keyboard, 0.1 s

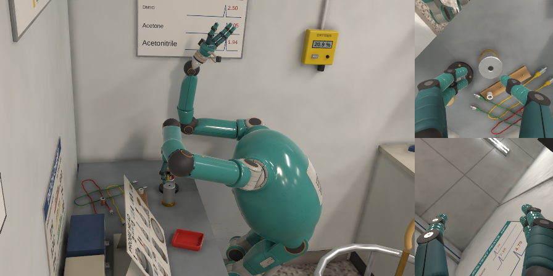R 92 316 1803, 53 -84 -13, 49 17 86, 126, tips 0 -75 146, 12 74 147, -12 74 147. L -93 925 1585, 0 100 2, -47 2 -88, 58, tips 0 38 145, 12 -37 147, -12 -37 147. Base. Camera 1872, 3 42 91, 100 -8 0

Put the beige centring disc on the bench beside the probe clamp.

L> a1 r6 w19
